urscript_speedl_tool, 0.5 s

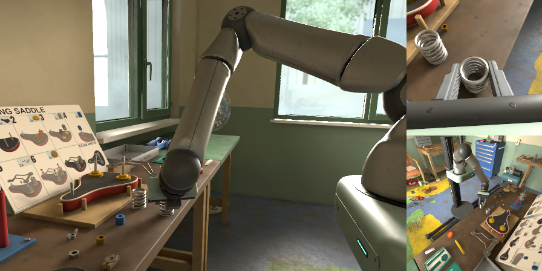R -88 272 661, -22 59 77, 96 0 28, 38. Base. Camera 313, 0 15 99, 100 -3 0

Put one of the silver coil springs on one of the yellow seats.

speedl(in_tool([0.170, -0.067, -0.034, 0.00, 0.00, 0.00]), a=5)
rq_move(255)
set_base([0.000, 0.000, 0.000])
